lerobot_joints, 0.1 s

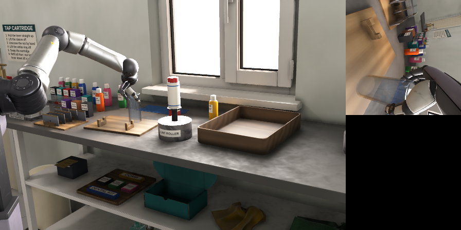R joints 125 7 -57 90 -77 63 29, 520 -465 107, 32 -40 -86, 78 62 0, 50, tips 13 6 105, 17 69 105, 3 68 105, -10 69 102. Torso joints 730. Base. Camera -1156 -516 509, 96 -7 -28, -8 -100 -4
{"j1.pos": 124.6, "j2.pos": 6.5, "j3.pos": -57.3, "j4.pos": 90.2, "j5.pos": -76.9, "j6.pos": 62.6, "j7.pos": 28.8, "grip.pos": 62, "thumb_x.pos": 12.6, "thumb_y.pos": 6.0, "thumb_z.pos": 104.6, "index_x.pos": 17.4, "index_y.pos": 69.3, "index_z.pos": 105.2, "middle_x.pos": 3.2, "middle_y.pos": 68.4, "middle_z.pos": 105.4, "ring_x.pos": -10.5, "ring_y.pos": 69.1, "ring_z.pos": 102.4, "t1.pos": 729.7, "forward.pos": 0.0, "left.pos": 0.0, "turn_left.pos": 0.0}

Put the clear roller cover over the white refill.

{"j1.pos": 124.6, "j2.pos": 6.5, "j3.pos": -57.3, "j4.pos": 90.2, "j5.pos": -76.9, "j6.pos": 62.6, "j7.pos": 28.8, "grip.pos": 45, "thumb_x.pos": 12.6, "thumb_y.pos": 12.3, "thumb_z.pos": 104.6, "index_x.pos": 17.4, "index_y.pos": 65.3, "index_z.pos": 105.2, "middle_x.pos": 3.2, "middle_y.pos": 66.9, "middle_z.pos": 105.4, "ring_x.pos": -10.5, "ring_y.pos": 63.9, "ring_z.pos": 102.4, "t1.pos": 729.7, "forward.pos": -0.1, "left.pos": -0.2, "turn_left.pos": 0.0}
